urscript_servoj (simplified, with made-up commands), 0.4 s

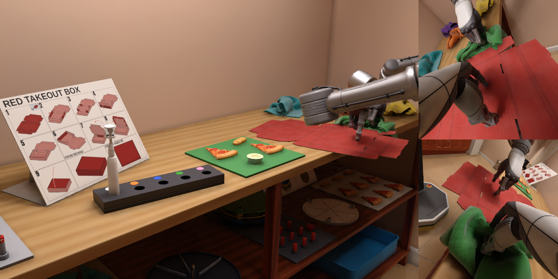R joints 61 76 -72 101 122 -55 -67, 570 -330 895, 0 0 -100, 0 100 0, 0, tips 18 41 120, 20 59 120, 7 47 69, -11 46 62. L joints 65 26 -73 114 51 -71 40, 521 -102 904, -7 13 -99, -51 85 15, 46, tips 12 -8 133, 16 -93 134, 7 -47 80, -11 -43 72. Torso joints 730. Base. Camera -224 1346 1360, 71 -64 -30, -67 -74 0
right: servoj([1.0672, 1.3208, -1.2624, 1.7668, 2.1346, -0.9639, -1.1662])
right: rq_move(255)
right: set_thumb([0.018, 0.041, 0.120])
right: set_index([0.020, 0.059, 0.120])
right: set_middle([0.007, 0.047, 0.069])
right: set_ring([-0.011, 0.046, 0.062])
left: servoj([1.1368, 0.4605, -1.2761, 1.9818, 0.8877, -1.2391, 0.6979])
left: rq_move(142)
left: set_thumb([0.012, -0.008, 0.133])
left: set_index([0.016, -0.093, 0.134])
left: set_middle([0.007, -0.047, 0.080])
left: set_ring([-0.011, -0.043, 0.072])
set_torso([0.730])
set_base([0.000, 0.000, 0.0000])

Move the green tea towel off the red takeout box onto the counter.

right: servoj([1.0646, 1.3195, -1.2506, 1.7328, 2.1511, -0.9913, -1.1929])
right: set_thumb([0.019, 0.053, 0.117])
right: set_index([0.021, 0.049, 0.117])
right: set_middle([0.007, 0.047, 0.068])
right: set_ring([-0.011, 0.046, 0.061])
left: servoj([1.1434, 0.4444, -1.2990, 1.9487, 0.9281, -1.2598, 0.6806])
left: rq_move(146)
left: set_index([0.019, -0.090, 0.136])
left: set_middle([0.007, -0.047, 0.081])
left: set_ring([-0.011, -0.044, 0.071])
set_torso([0.729])
set_base([0.000, 0.000, 0.0003])
